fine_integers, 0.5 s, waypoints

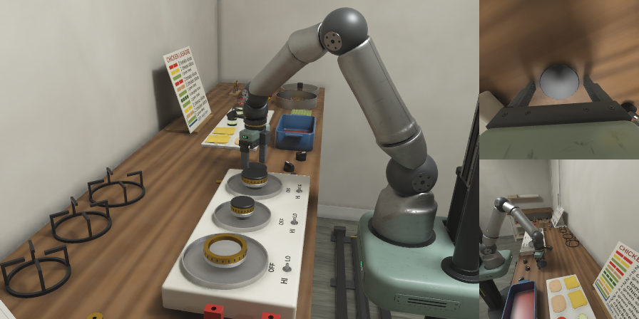R 455 -182 19, 0 0 -100, -34 -94 0, 98. Base. Camera 277 986 518, 17 -91 -38, -98 -19 1
45495,-18183,1878,-30944,5418,38,9788,0,0,0

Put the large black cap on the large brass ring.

45495,-18183,1678,-30986,5420,-42,6388,-1,-13,-1
